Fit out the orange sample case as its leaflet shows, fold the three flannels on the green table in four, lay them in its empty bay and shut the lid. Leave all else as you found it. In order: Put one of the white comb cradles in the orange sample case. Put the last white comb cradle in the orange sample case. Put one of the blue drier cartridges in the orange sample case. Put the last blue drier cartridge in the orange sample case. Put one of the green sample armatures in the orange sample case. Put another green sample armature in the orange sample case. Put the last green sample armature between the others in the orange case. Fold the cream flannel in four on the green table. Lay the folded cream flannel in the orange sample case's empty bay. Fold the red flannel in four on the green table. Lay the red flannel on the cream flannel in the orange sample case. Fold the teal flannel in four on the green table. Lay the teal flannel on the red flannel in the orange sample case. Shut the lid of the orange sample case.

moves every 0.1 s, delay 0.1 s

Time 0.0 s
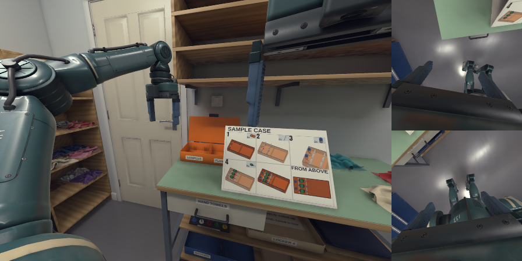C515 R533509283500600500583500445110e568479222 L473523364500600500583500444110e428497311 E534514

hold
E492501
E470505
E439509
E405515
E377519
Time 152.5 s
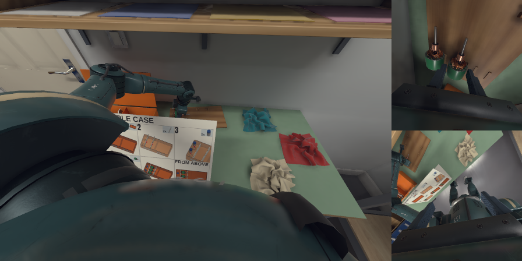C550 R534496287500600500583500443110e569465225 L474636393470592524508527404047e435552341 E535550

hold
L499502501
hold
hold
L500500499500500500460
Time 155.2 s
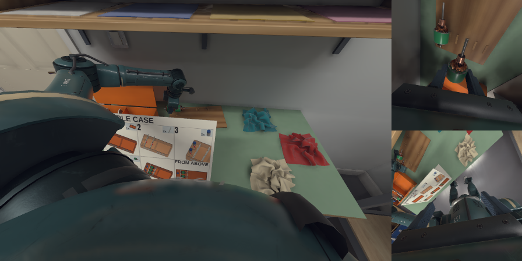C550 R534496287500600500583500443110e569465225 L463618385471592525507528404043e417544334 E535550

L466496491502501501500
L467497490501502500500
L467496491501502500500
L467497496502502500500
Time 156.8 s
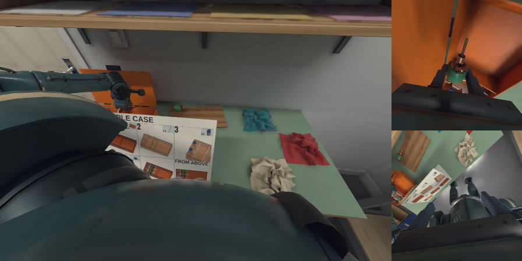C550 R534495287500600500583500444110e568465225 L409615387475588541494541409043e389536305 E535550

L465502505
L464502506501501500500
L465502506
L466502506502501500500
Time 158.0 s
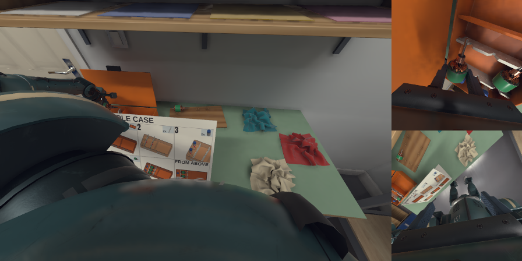C550 R534495287500600500582500443110e569465225 L373622394476586546492545411043e389536304 E535550

hold
hold
hold
L502503501
L503508501501501499500
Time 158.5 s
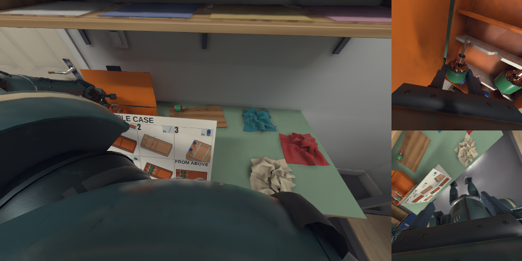C550 R534495287500600500582500443110e569465225 L372624395476586546492545411043e390537306 E535550

L503511501
L502510501
L503509502
L501509501
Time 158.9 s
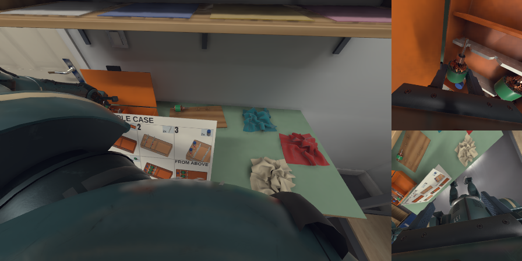C550 R534495287500600500582500443110e569465225 L373628395477585547492546412043e391538309 E535550

L501509500
L500508500
L500507500
L501506501
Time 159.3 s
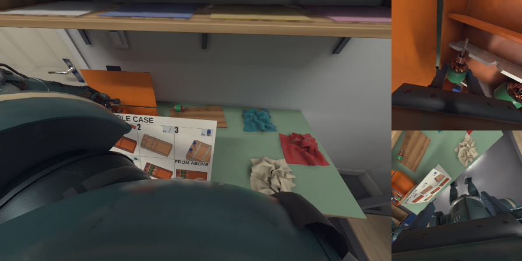C550 R534495287500600500582500443110e569465225 L373632395477585547492546412043e393539311 E535550

L501505501
L500504501
hold
hold
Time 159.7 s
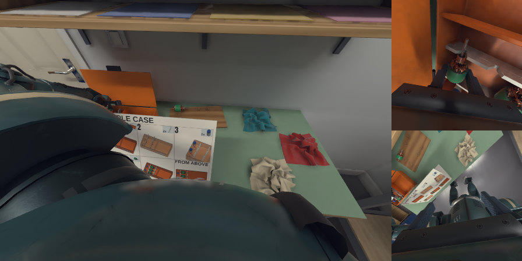C550 R534495287500600500582500443110e569465225 L373635396477585547492546412043e394540313 E535550

hold
L499501500
L499502501
L499503501
L500503501
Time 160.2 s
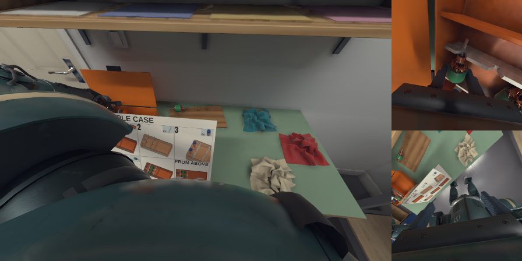C550 R534495287500600500582500443110e569465226 L373635396477585547492546412043e394540314 E535550

L500504502
L500503502
hold
hold
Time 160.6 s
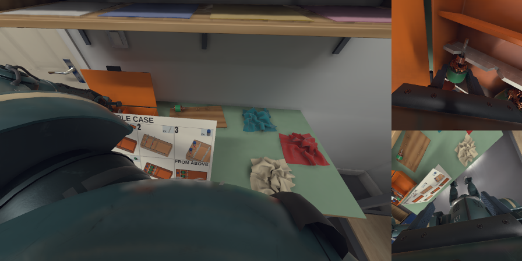C550 R534495287500600500582500443110e568465226 L372636396477585547492546412043e395541315 E535550

hold
L500501501
L500499500
hold
L500499500
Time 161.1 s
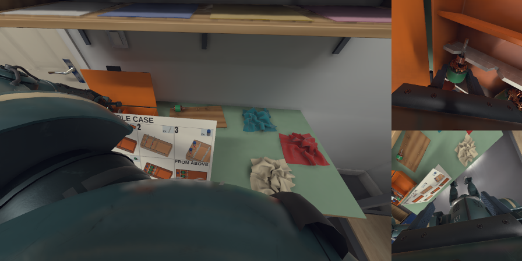C550 R534495287500600500582500443110e569465225 L373636396477585547492546412043e395540314 E535550

hold
hold
L500500500500500500510
L500500500500500500503
hold
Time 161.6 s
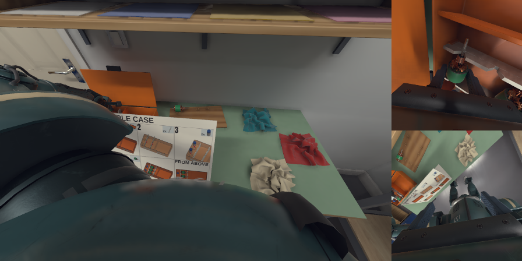C550 R534495287500600500582500443110e569465226 L373636396477585547492546412047e394540314 E535550

hold
hold
hold
hold
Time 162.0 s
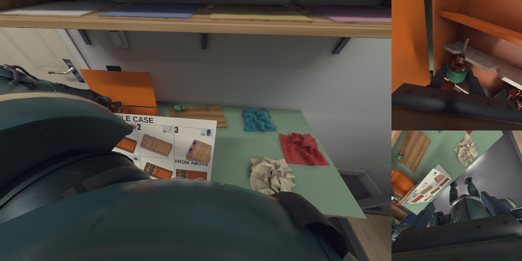C550 R534495287500600500583500443110e569465226 L373636396477585547492546412046e394540314 E535550

L501497498
L502492496
L502489494
L502489494
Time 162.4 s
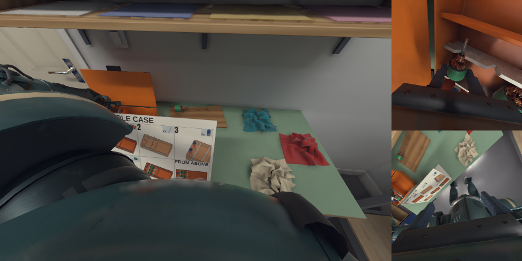C550 R534495287500600500582500443110e569465225 L373633394477585547492546412046e392539311 E535550

L502486494
L502483495e489495484
L502481494e489496483
L502482494e491496484
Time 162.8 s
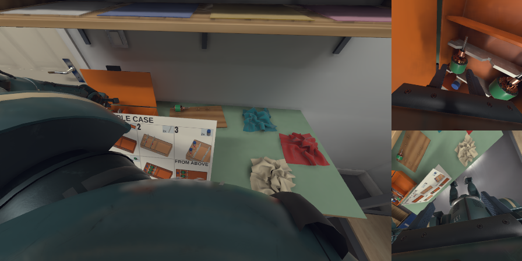C550 R534495287500600500582500443110e568465226 L374627392477585547492546412046e390536307 E535550

L502489497e495497491
L501496499
hold
hold
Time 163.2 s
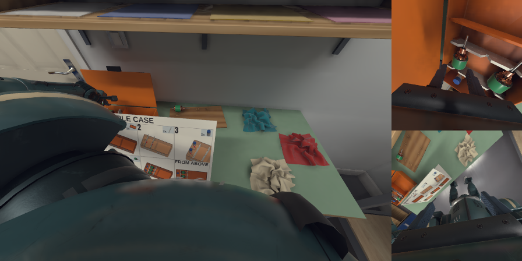C550 R534496287500600500582500443110e569465225 L375624391477586547492546412046e387536302 E535550

L508493496499499500503
L516485493497499501505
L520481491496500501500
L521482492496500501500
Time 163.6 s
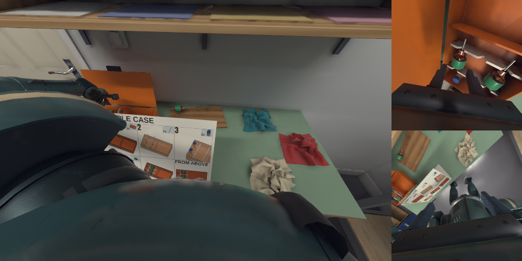C550 R534496287500600500582500443110e569465225 L379620389476587544492543410046e387536300 E535550

L525488493497499500500
L530494495498499500500
L532498496498498500500
L534498496498498500500
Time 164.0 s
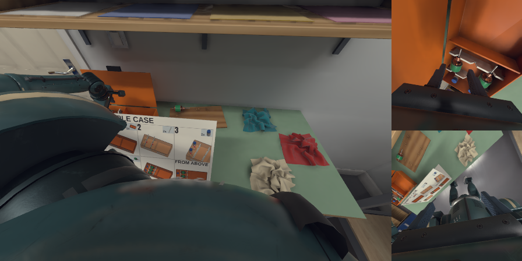C550 R534496287500600500582500443110e569465225 L390616386476588540493540409051e386534299 E535550

L533498496498498500500
L533498495498498500500
L533498495498498500500
L534498496498498500500
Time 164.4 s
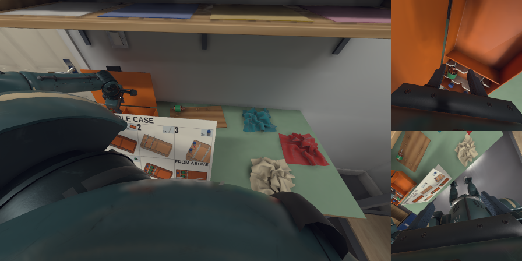C550 R534496287500600500582500443110e569465225 L404615384474589537495537407051e387535302 E535550

L534499496498498500500
L534499496498498500500
L534499498499498500500
L535500501499497500500
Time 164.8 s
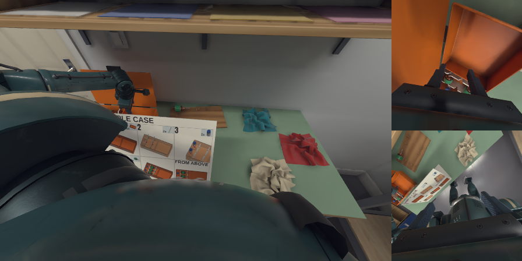C550 R534496287500600500583500443110e569465225 L420614382473590533498534406051e391537309 E535550

L537501503499497500500
L537502503499497500500
L537502502499497500500
L536502502499497499500
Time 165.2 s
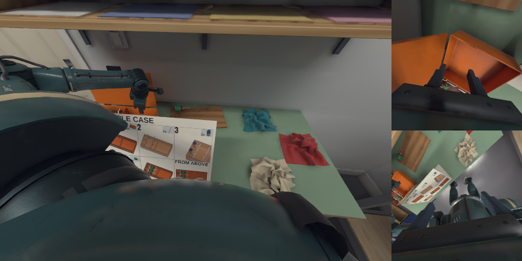C550 R534496287500600500583500443110e569465225 L433614383471591531502533406051e396539316 E535550

L536501502499497499500
L537501502499497500500e522502522
L537501502499497500500e525501522
L536501504e527504521
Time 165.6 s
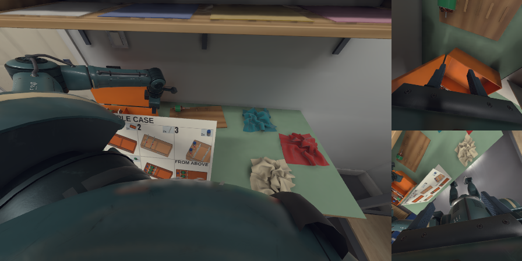C550 R534496287500600500582500443110e569465225 L448615384470591528506531405051e405541325 E535550

L533505509
L531508516500499500500
L531508521
L531508521
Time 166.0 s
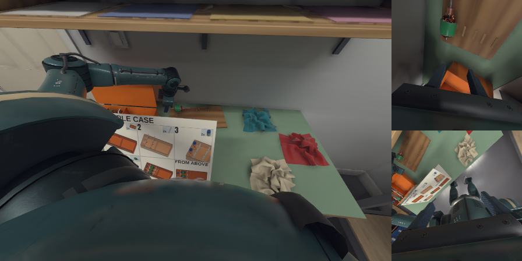C550 R534496287500600500583500443110e569465225 L463617390470591527508531405051e420544336 E535550

L531508520
L528509520
L520511519
L510515518
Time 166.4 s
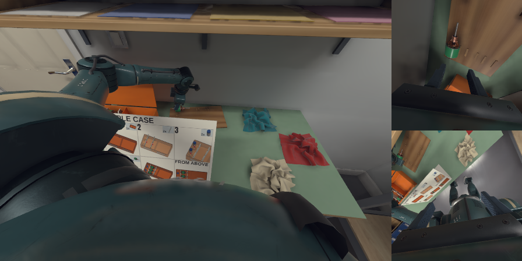C550 R534496287500600500583500443110e569465225 L474621399470591527508531405051e434548341 E535550

L504516516
L503515515500501499500
L503510509
L501504504500500500500
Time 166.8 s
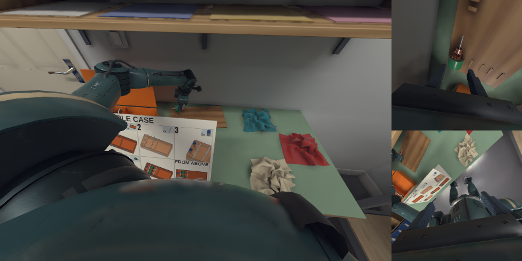C550 R534496287500600500583500443110e569465225 L476627404470591527508531405051e439551342 E535550

hold
hold
L498506503498501500500
L496512505496501500500
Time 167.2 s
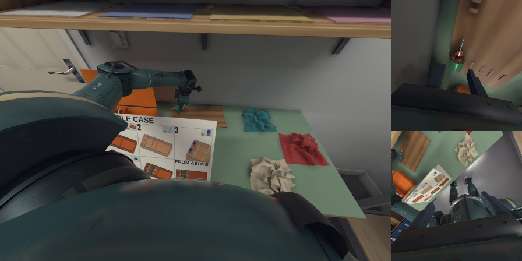C550 R534496287500600500582500443110e569465226 L476628405470592527507530405051e441552342 E535550

L496514505
L497512504
L496511503
L496511503
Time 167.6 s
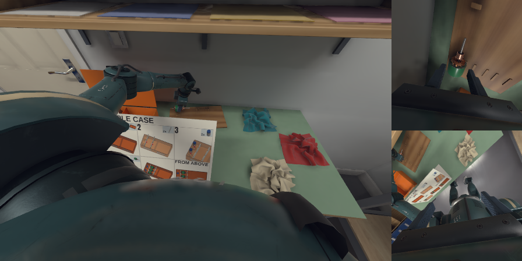C550 R534496287500600500582500443110e569465225 L474633407470592525507528404051e444554342 E535550

L496511502
L497510502
L498506502
hold
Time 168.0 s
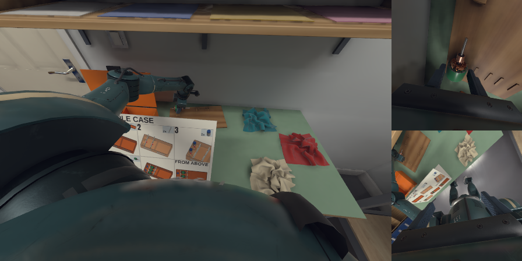C550 R534496287500600500582500443110e569465225 L473637408470592525507528404051e445557342 E535550

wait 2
L500500500500500500460
L500500500500500500460
L500500500500500500460
hold
L500500500500500500460
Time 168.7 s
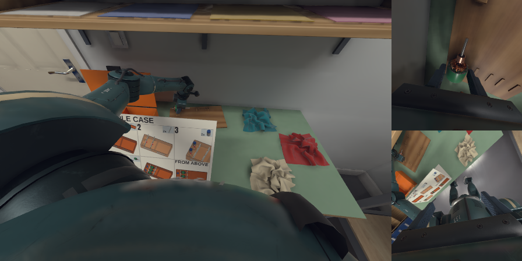C550 R534496287500600500582500443110e569465225 L473637408470592525507528404044e445557342 E535550

L500501500500500500490
L500500500500500500490
L500500500500500500490
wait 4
L500498499e499495501
L500495499
